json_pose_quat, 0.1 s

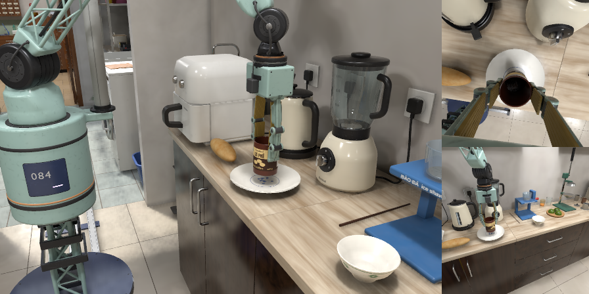R 482 607 964, 0 0 -100, 100 3 0, 70. Camera 1352 105 1358, -86 36 -36, 38 92 0
{"arm": {"position": [0.482, 0.607, 0.964], "rotation": [0.001, 0.697, 0.717, -0.001], "gripper": 0.070}}

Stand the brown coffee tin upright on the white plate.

{"arm": {"position": [0.482, 0.607, 0.954], "gripper": 0.060}}
